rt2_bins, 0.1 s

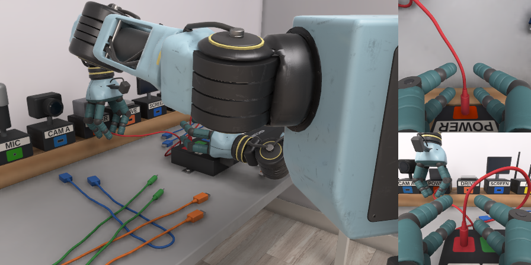R 511 203 88, 76 65 9, 65 -76 1, 25, tips 19 -22 131, 19 19 131, -19 20 131, -19 -20 131. L 589 395 70, -9 -7 -99, -63 78 0, 19, tips 19 18 131, 19 -17 131, -19 -20 131, -19 20 131. Base. Camera -329 362 369, 93 -20 -32, -21 -98 0

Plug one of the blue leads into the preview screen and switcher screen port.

0 125 126 128 128 128 128 204 128 128 128 128 128 128 128 126 128 128 130 128 128 128 132 128 128 128 205 128 128 128 128 128 128 128 129 128 128 126 128 128 128 128
